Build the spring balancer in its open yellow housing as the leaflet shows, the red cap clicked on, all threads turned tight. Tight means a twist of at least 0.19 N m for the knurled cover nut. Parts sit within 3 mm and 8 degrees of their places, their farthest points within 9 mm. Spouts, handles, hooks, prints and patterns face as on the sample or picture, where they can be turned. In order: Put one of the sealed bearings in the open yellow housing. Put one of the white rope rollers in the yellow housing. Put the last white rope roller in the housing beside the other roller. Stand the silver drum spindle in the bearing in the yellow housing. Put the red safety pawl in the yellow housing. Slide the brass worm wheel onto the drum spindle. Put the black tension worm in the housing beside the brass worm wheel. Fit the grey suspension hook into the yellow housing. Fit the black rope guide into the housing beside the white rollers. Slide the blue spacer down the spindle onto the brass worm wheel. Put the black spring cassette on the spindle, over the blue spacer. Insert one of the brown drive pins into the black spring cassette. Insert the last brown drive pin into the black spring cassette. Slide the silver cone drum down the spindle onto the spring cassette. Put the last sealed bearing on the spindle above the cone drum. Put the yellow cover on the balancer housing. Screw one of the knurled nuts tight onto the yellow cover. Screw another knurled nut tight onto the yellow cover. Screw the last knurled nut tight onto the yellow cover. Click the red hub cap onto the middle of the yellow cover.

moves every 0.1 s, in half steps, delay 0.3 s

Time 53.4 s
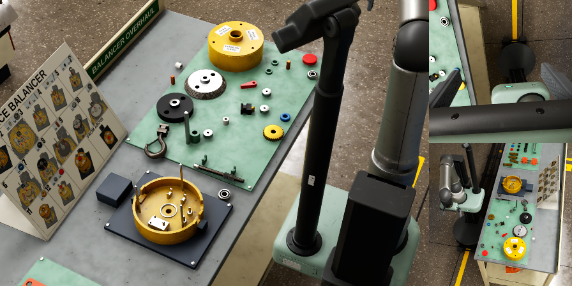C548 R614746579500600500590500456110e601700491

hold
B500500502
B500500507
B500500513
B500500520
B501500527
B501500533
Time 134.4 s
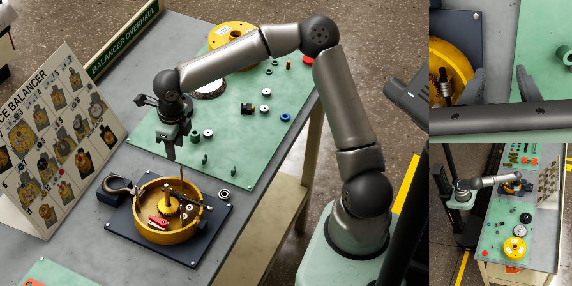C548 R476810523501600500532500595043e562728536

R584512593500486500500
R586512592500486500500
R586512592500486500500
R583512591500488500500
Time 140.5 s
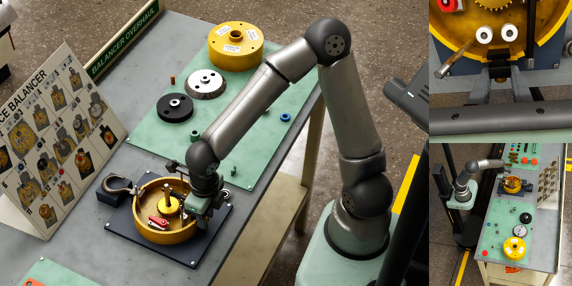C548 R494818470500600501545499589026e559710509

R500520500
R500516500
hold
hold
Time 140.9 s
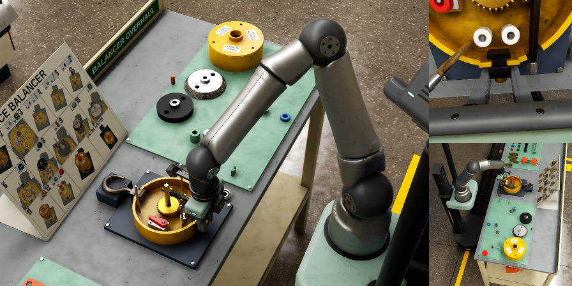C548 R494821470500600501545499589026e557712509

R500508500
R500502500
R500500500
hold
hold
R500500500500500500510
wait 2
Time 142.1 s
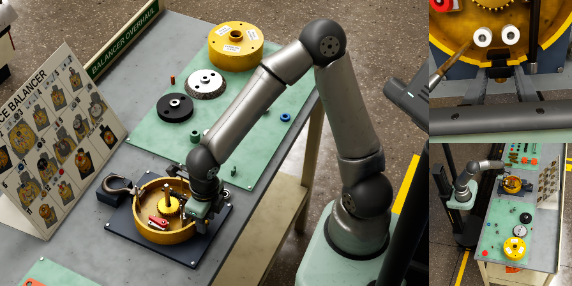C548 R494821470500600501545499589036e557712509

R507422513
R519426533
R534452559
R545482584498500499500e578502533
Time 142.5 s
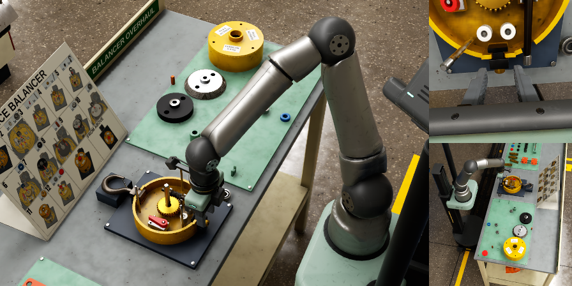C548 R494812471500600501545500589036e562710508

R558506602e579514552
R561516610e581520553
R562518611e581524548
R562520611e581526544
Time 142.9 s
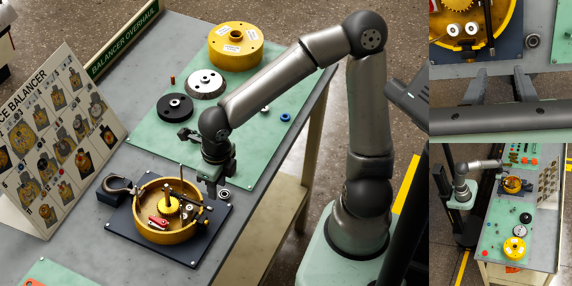C548 R502804485500600500545500589036e578707510

R564520612e580530537
R562518611e577530530
R562518611e573532526
R562520611501502498500e568532521
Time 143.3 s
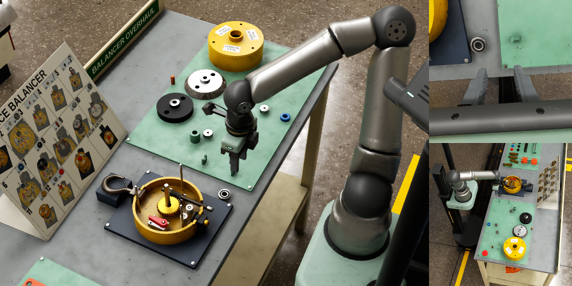C548 R516808510500600499545501589036e596712521

R562520611e561534517
R562518611e558534515
R561518613e551534514
R559518609e544534515
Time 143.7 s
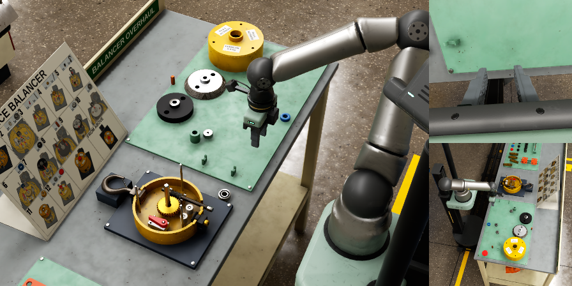C548 R530812534500600499546501589036e613720528

R555518600e537534516
R545514584e527526513
R530510557e516516509
R517506532e509508505
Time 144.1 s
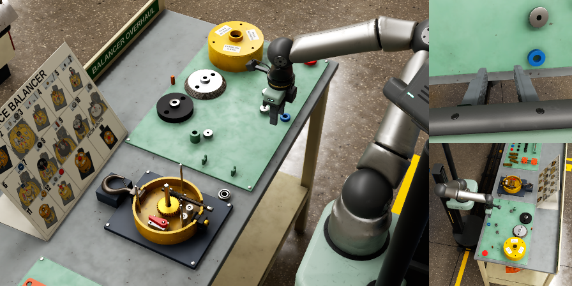C548 R544816558500600499546501589036e625728531

R507502513e504502502
hold
hold
hold
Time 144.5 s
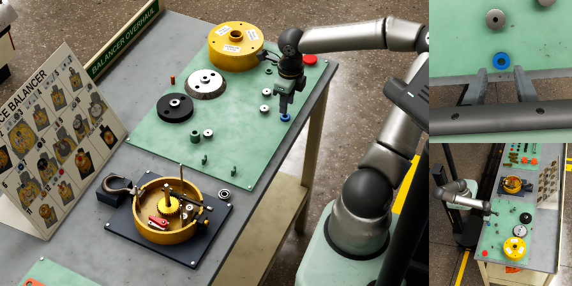C548 R550818569500600500546500589036e629733533

R500514500500502500508
R500530500
R500540500
R498542499
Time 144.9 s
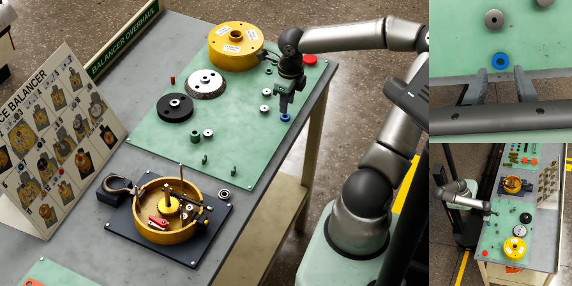C548 R550818569500600500546500589036e629733533

R498536499
R500524500
R502512501
hold
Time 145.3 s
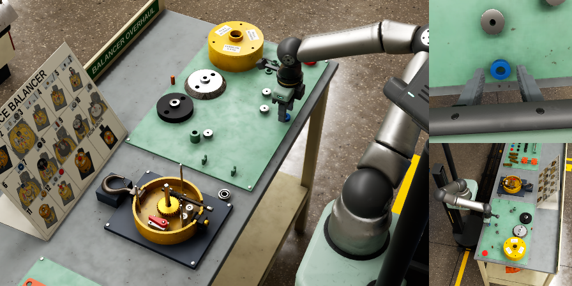C548 R550827569500600500546500589044e628735536

hold
hold
R500500500500500500460
R500500500500500500460
R500500500500500500472
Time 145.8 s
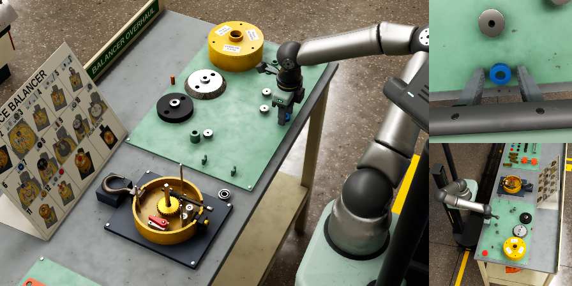C548 R550829569500600500547500589044e628736538

hold
R499490497
R496472495
R483454482
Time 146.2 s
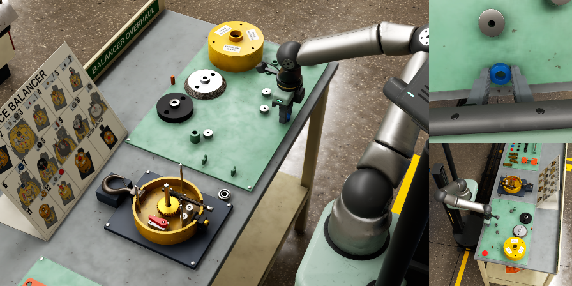C548 R550829569500600500547500589028e628736538

R465438463e485472481
R447434442e474466481
R432442424e458462484
R423452415e447464489
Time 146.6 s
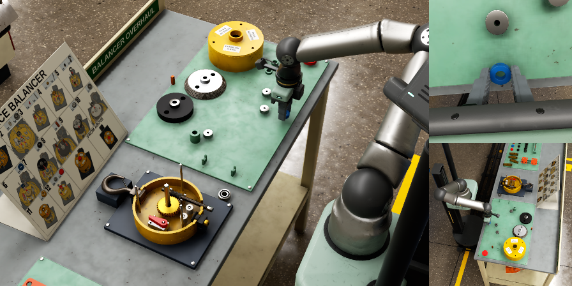C548 R549823567500600500547500588028e627733535

R418462412e439466490
R418468412e432468491
R417470409e430472491
R417472409e426474489
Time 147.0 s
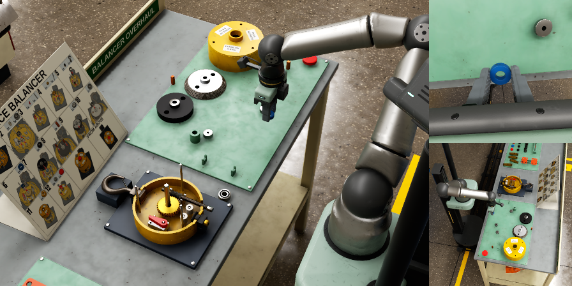C548 R535810552501600500547499588028e618725532

R417472409e422476485
R418472412e420478484
R418472412e417482480
R418472412e417486477
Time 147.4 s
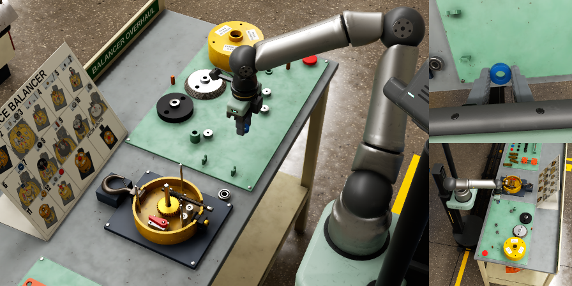C548 R516803532501600500547500588028e602718529

R417472409e415490477
R417474409e413496476
R417476409e411502475
R421480411e411508475
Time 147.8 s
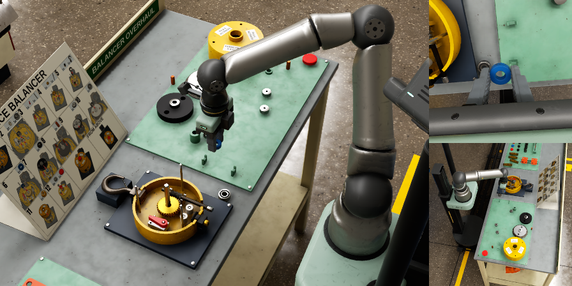C548 R498797513501600500547500589028e584714525

R424486418e415514477
R440498435
R461508458
R482510479
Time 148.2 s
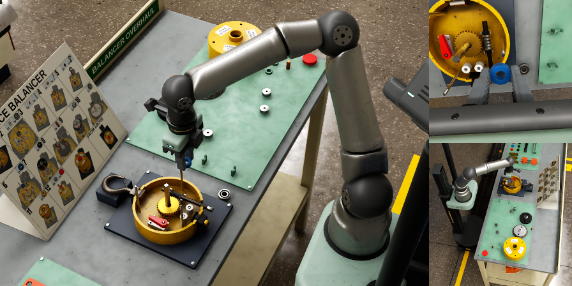C548 R479792493501600500547500588028e564714519

R495506493
hold
hold
hold
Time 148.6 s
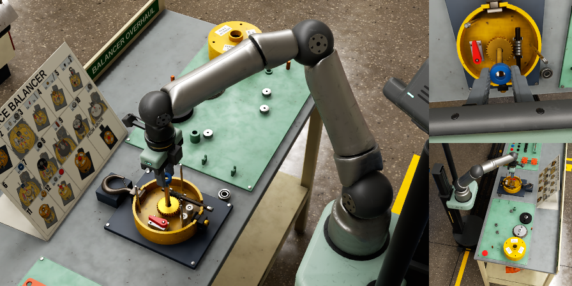C548 R470793483501600500547500589028e552717516

R500510500
R503522499
R501524498
R501520498
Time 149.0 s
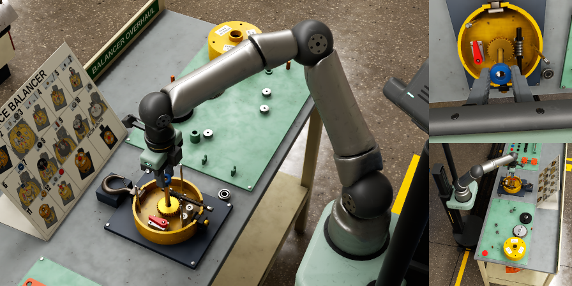C548 R470793482500600500547500589028e552717517

R500520500
R497522501
R497532501
R499544502
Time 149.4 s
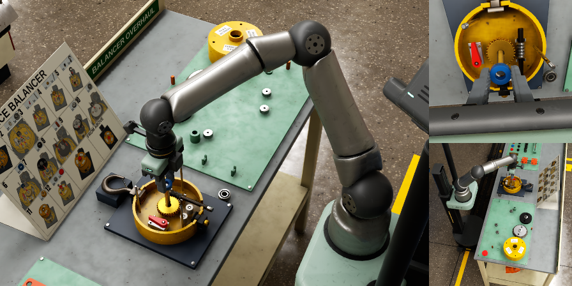C548 R470798482500600500547500589028e551718517

R500550500
R498550499
R500546500
R500538500
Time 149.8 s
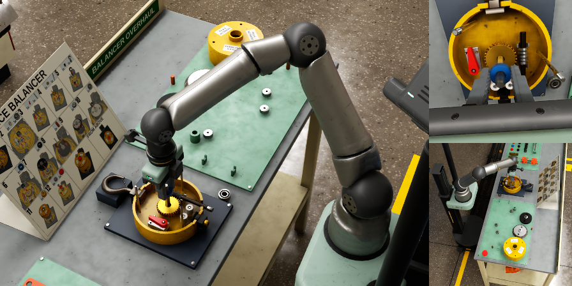C548 R470806482500600500547500588028e549721519

R500528500
R500518500
R500508500502500501500
hold
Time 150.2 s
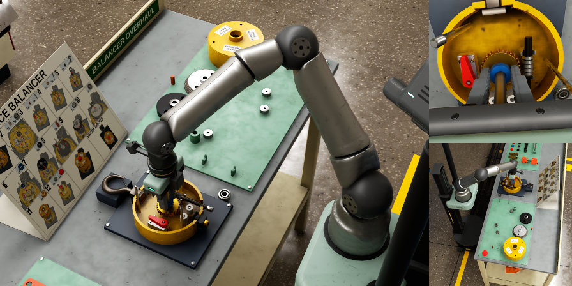C548 R470816482500600500547500589028e545724520

hold
hold
R500500500
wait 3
R500500500500500500510
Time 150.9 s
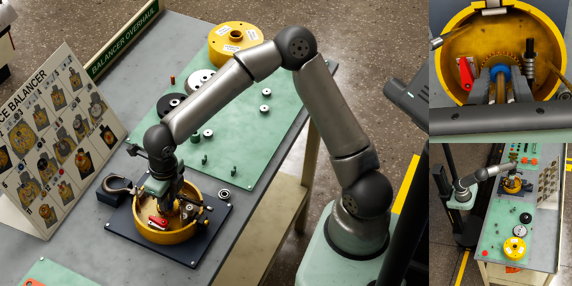C548 R470817482500600501546500589028e544724520

hold
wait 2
R500494500
R500480500
R500456500
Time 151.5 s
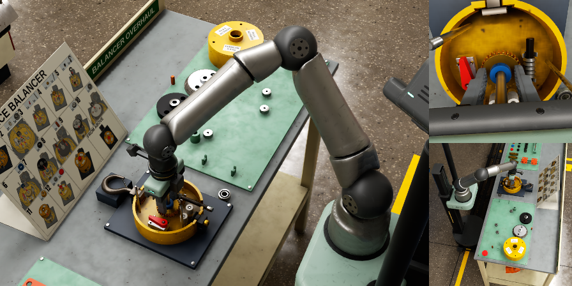C548 R470817482500600501546500589038e544724520

R500424500
R501408507
R499412522
R498436545
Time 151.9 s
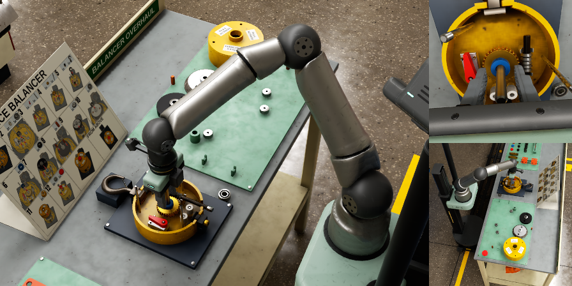C548 R470810482500600501546500589038e546722519

R499470572
R498500599
R500520614
R500528618
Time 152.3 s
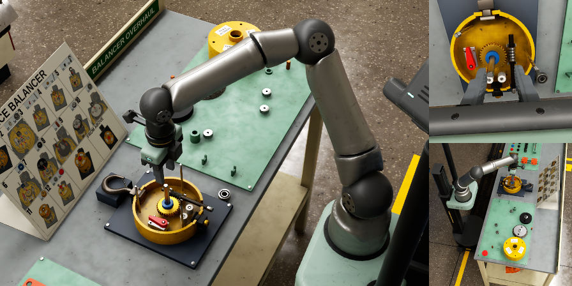C548 R470793489500600501546500589038e553718518

R500528618
R498528617
R499530620
R499530620500500500500
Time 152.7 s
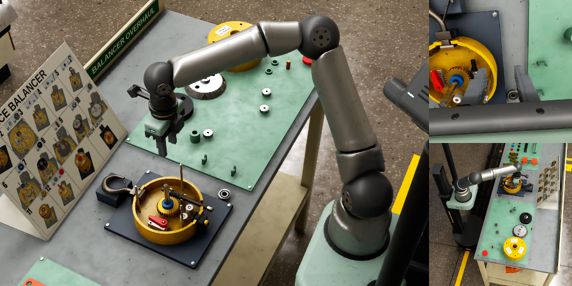C548 R470797514500600500546500589038e557722527

R499528620
R499528620
R498528617
R499528615
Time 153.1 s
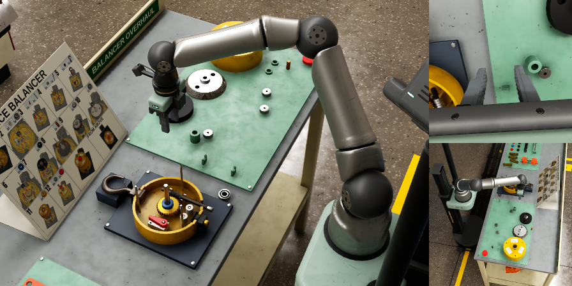C548 R470803541500600500546500589038e559730537

R499526606
R499522590
R498514563
R499508536
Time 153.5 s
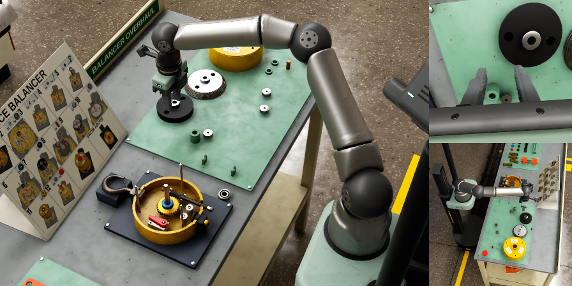C548 R470810567500600500546500589038e558741545

R500504513
hold
hold
hold
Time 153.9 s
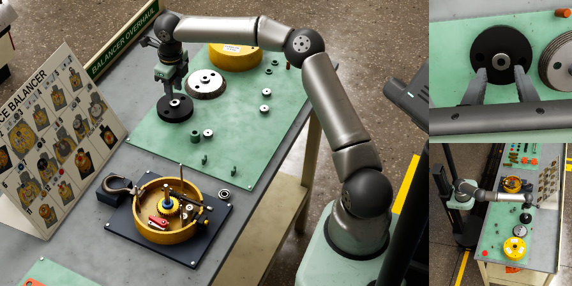C548 R470813579500600500546500589038e555748549

R500514500500500500509
R500528500
R500540500
R501542498
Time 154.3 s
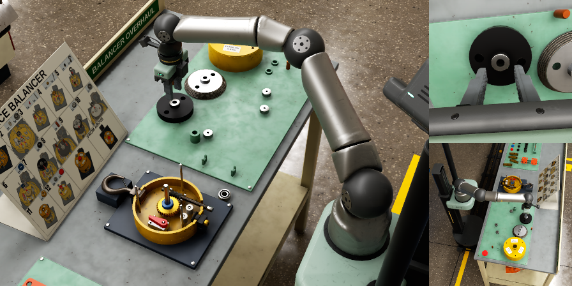C548 R470813579500600500546500589038e555748549

R501536498
R500524500
R500512500
hold
